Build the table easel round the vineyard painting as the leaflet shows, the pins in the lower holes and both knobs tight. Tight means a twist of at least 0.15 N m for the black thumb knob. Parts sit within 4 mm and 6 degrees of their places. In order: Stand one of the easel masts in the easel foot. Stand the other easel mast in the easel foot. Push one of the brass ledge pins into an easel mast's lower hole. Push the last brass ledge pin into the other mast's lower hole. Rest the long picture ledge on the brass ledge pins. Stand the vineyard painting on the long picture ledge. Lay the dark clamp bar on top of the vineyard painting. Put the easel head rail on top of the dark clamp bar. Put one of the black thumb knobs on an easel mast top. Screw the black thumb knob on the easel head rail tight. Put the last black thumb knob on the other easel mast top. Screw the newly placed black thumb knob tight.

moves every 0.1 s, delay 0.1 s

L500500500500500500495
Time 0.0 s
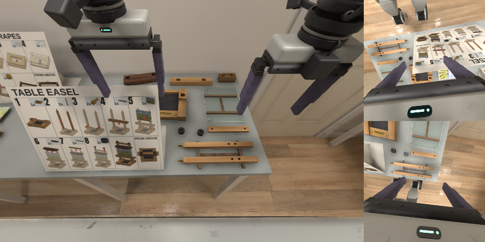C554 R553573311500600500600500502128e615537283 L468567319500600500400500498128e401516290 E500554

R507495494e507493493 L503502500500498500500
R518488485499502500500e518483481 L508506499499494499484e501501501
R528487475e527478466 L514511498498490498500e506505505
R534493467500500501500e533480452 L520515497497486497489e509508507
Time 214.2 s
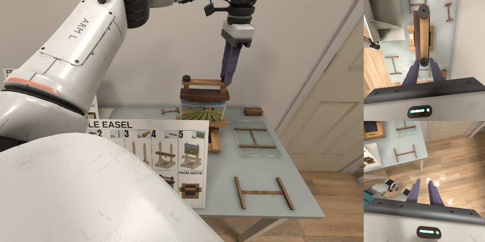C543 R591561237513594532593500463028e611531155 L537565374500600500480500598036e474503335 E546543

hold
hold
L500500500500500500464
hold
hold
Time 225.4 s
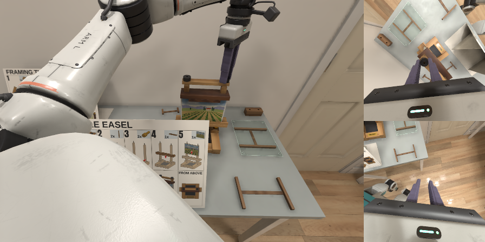C543 R591561237513594532593500463028e611531155 L537566374500600500419500441026e472512339 E546543

L501500499500554500500
L501500499499554500500
L500500499499555500500
L500500499500555500500e500500500
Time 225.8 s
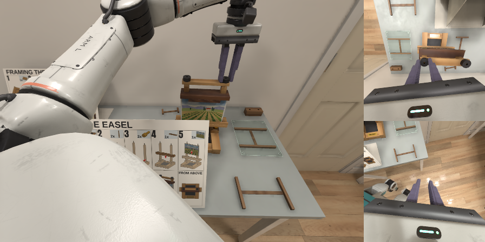C543 R591561237513594532593500463028e611531155 L537566374500600500400500508026e472514339 E546543

L500500500500554500500
L501500500500550500500
L500500500500544500500
L500500500500531500500
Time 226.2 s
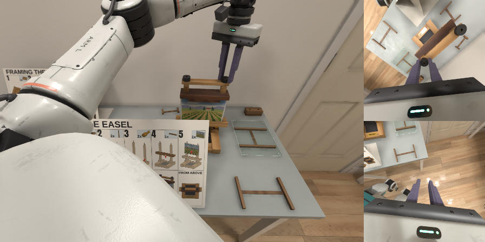C543 R591561237513594532593500463028e611531155 L537565374500600500433500574026e472514340 E546543

L500500500500515500500
hold
hold
hold
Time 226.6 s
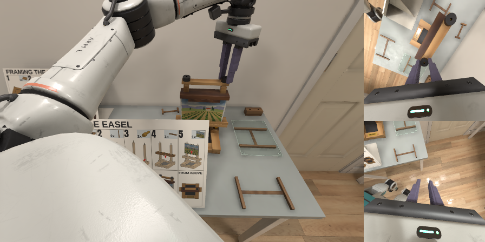C543 R591561237513594532593500463028e611531155 L537565374500600500443500582026e472515340 E546543

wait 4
L500501500500500500514
L500501500500500500510
hold
hold
L500500500
hold
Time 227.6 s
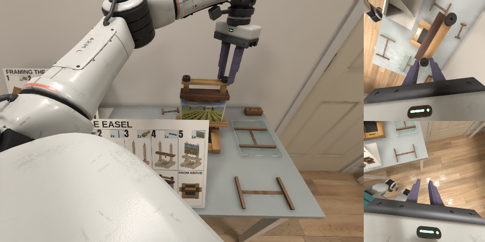C543 R591561237513594532593500463028e611531155 L537566374500600500443500582036e472515340 E546543

L500499500500491500500
L500500500500477500500
L500500500500463500500
L500500500500453500500
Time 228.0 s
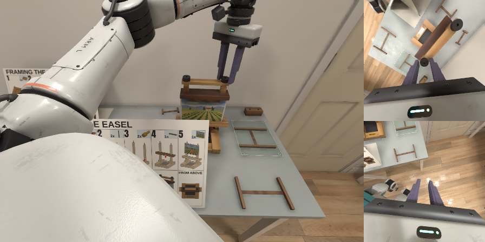C543 R591561237513594532593500463028e611531155 L537566374500600500415500552036e472514340 E546543

L500500500500449499500e499495500
L500500500500448499500
L500499500500447500500
L500500500499447500500
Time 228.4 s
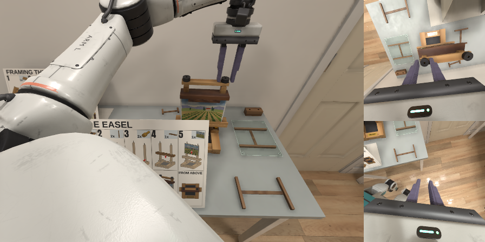C543 R591561237513594532593500463028e611531155 L537566374500600500403500476036e472513339 E546543

L500500500500447500500
L500500501500447500500
L500500500500447500500e499495498
L500500500500447500500
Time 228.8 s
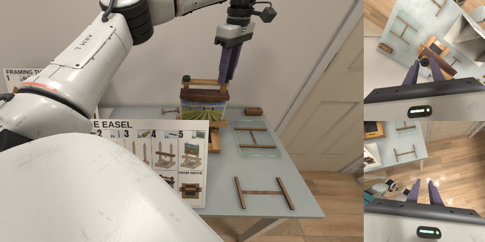C543 R591561237513594532593500463028e611531155 L537566374500600500441500419036e472512339 E546543

L500500500500447500500
L500500500500447500500
L500500500500448500500
L500500500500448500500
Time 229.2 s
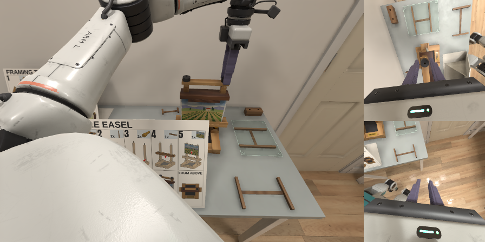C543 R591561237513594532593500463028e611531155 L537566374500600500517500401036e472511338 E546543

L500500500500447500500
L500500500501447500500e499494498
L500500500501447500500
L500499500500447500500
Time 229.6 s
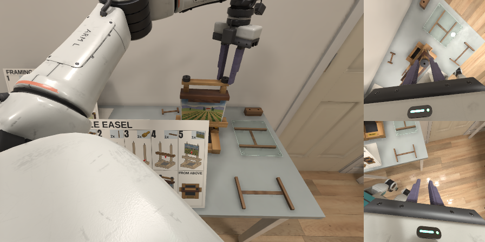C543 R591561237513594532593500463028e611531155 L537566374500600500588501452036e472509338 E546543

L500500500500447500500
L500500500500447500500
L500500500500456500500
L500500500500470500500
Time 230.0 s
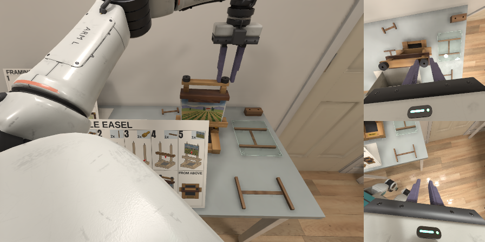C543 R591561237513594532593500463028e611531155 L537566374499600500598501520036e473508337 E546543

L500501500500483500500e500496498
hold
L500500500500499500500
hold
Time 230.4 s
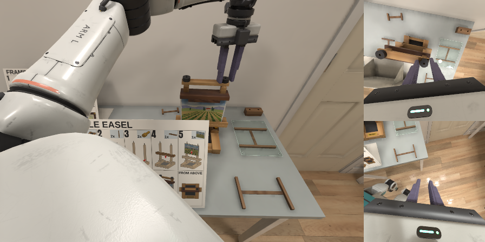C543 R591561237513594532593500463028e611531155 L537566374500600500596500530036e473507337 E546543

L500500500500500500464
hold
hold
hold
hold
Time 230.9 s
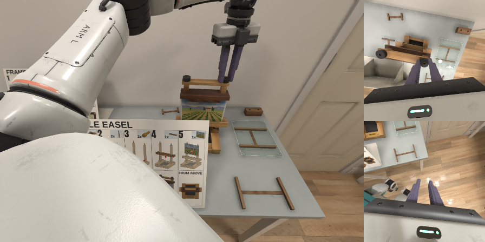C543 R591561237513594532593500463028e611531155 L537566374500600500596500530027e473507337 E546543

hold
L501500500500509500500
L501500500500524500500
L500500500500537500500
L500500500500547500500
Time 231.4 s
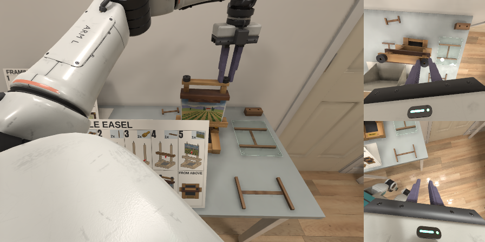C543 R591561237513594532593500463028e611531155 L537566374500600500600501506027e473508337 E546543

L501500500500552500500
L501500500500554499500
L500500500500554499500
L500500500500554500500
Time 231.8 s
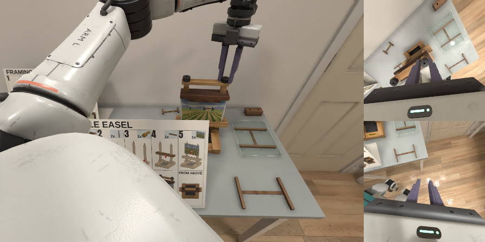C543 R591561237513594532593500463028e611531155 L537566374500600500568501427027e472510338 E546543

L500500500500553500500
L500500500500553499500e499500501
L500500500500554500500
L500500500500555500500
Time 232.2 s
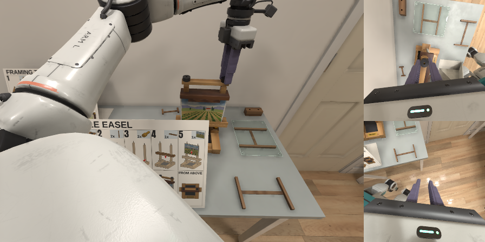C543 R591561237513594532593500463028e611531155 L537566374500600500505500400027e472511338 E546543

L500500500500555500500
L500500500500555500500
L500500500500552500500
L500500500500545500500
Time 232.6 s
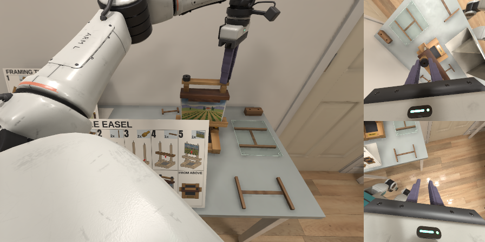C543 R591561237513594532593500463028e611531155 L537566374501600500432500427027e472513339 E546543

L500500500500532500500
L500500500500516500500
hold
hold
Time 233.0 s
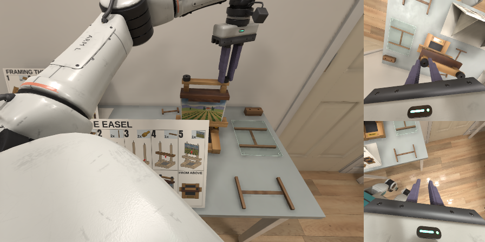C543 R591561237513594532593500463028e611531155 L537566374501600499410500456027e472513339 E546543

L500500500501512500500
L500500500501523500500
L500500500500530500500
L500500500500534500500
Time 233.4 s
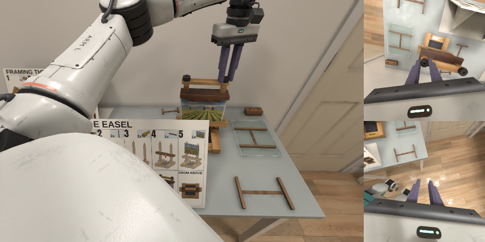C543 R591561237513594532593500463028e611531155 L537566374500600500403500477027e472514340 E546543

L501500499500533500500e500498499
L500500499500527500500
L500500500500516500500
hold
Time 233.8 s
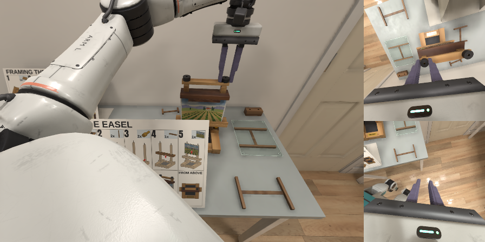C543 R591561237513594532593500463028e611531155 L537566374500600500402500520027e472513339 E546543

hold
L501500500500501500500
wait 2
L500500500500500500516
hold
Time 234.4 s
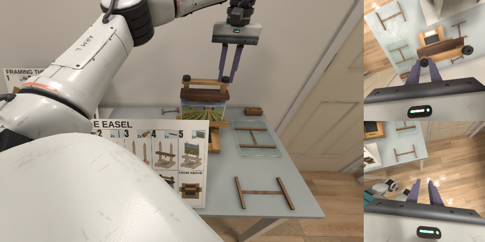C543 R591561237513594532593500463028e611531155 L537566374500600500402500521028e472513339 E546543

hold
hold
L500500500
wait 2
L500491500
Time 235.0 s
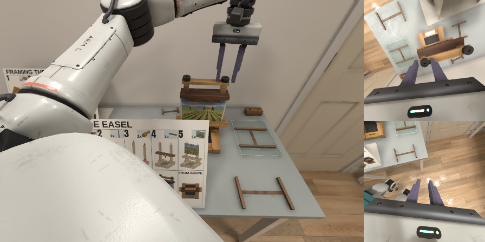C543 R591561237513594532593500463028e611531155 L537565374500600500402500521042e472513339 E546543

L499481500
L495472498501501499500
L488470496501502497500
L476478491501503495500
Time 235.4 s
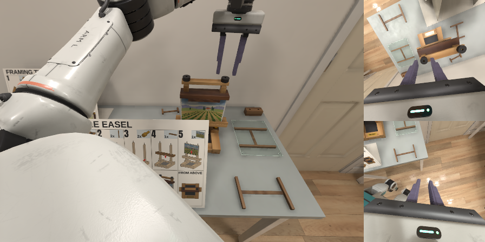C543 R591561237513594532593500463028e611531155 L533554373503600501403503523042e470509338 E546543

L467488484502504495500
L471492471502502499500
L479491461501499504500
L482488464498497505500e486490496
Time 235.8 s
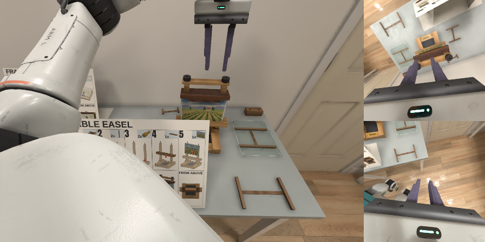C543 R591561237513594532593500463028e611531155 L522550359503600504403502525042e452508340 E546543

L481488474496496504500e488486494
L486493486496497503500e492489495
L495498495
hold
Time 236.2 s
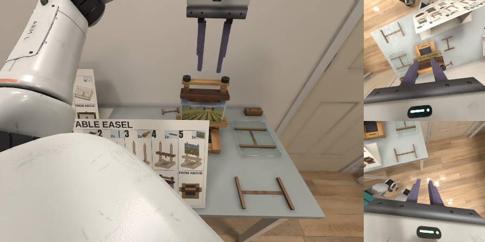C543 R591561237513594532593500463028e611531155 L518547354500600500402500521042e449504338 E546543

hold
hold
hold
hold
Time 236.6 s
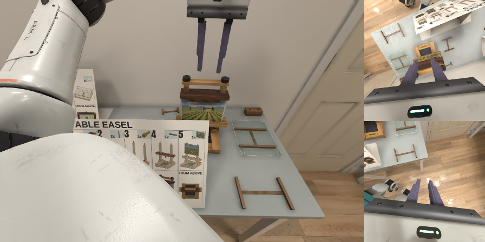C543 R591561237513594532593500463028e611531155 L518547354500600500402500521042e449505338 E546543

hold
hold
hold
hold
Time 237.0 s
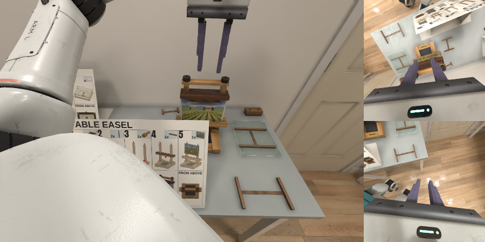C543 R591561237513594532593500463028e611531155 L518547354500600500402500521042e449505338 E546543

hold
hold
hold
hold
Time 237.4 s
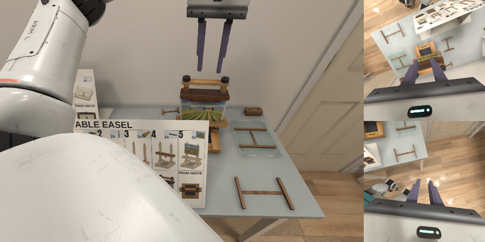C543 R591561237513594532593500463028e611531155 L518547354500600500402500521042e449505338 E546543

done
